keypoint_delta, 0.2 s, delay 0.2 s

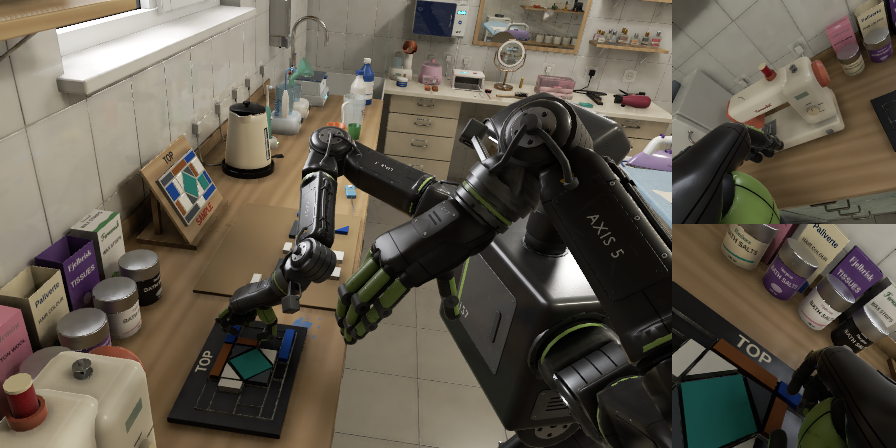R -123 689 768, -7 100 0, -99 -7 11, 22, tips 16 21 106, 17 72 107, 7 44 74, -10 40 66, -21 39 59. L 93 341 430, 0 100 0, 98 0 20, 96, tips 15 12 123, 21 -106 124, 4 -106 125, -13 -107 122, -28 -104 102. Base. Camera 725, 4 48 87, 100 -7 0

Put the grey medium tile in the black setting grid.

R504479544498500501510502500t501504500i500494500m500500500r500500499l500500501 L500500500 B500500500
